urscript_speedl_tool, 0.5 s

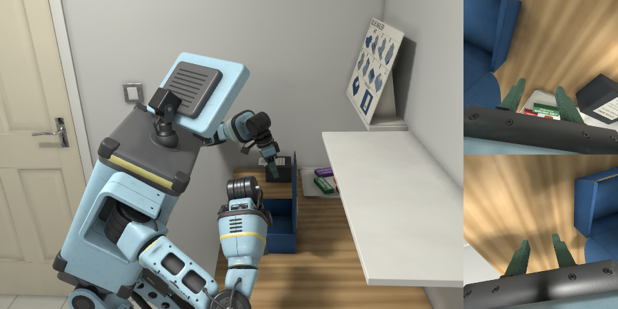R 64 729 1000, 27 95 16, 8 -19 98, 40. L 134 731 1468, 27 96 -1, -15 5 99, 53. Base. Camera 865, -2 41 91, 100 4 0

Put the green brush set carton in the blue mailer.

speedl(in_tool([0.000, 0.000, 0.000, 0.00, 0.00, 0.00]), a=5) # right
rq_move(162) # right
speedl(in_tool([-0.068, 0.104, 0.025, -0.20, -0.01, -0.68]), a=5) # left
rq_move(124) # left
set_base([0.000, 0.000, 0.000])
